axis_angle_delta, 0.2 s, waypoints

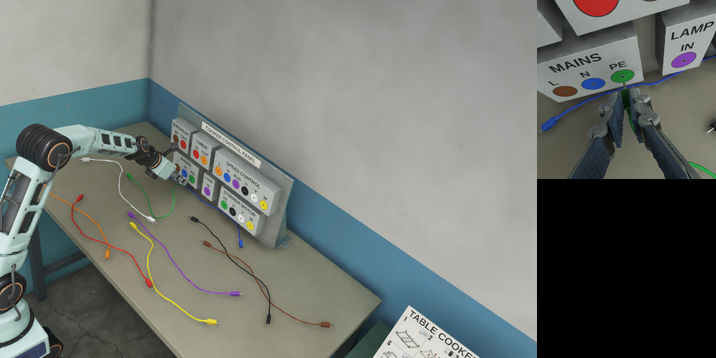R 707 133 91, 71 -1 -71, 0 -100 1, 10. Base. Camera -176 -845 1072, 68 47 -57, 66 -72 20

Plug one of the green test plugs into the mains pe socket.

position: 0.9 0.0 0.1; rotation: 0.47 -0.88 0.07 0.1; gripper: 0.0
base: 0.0 0.0 0.0
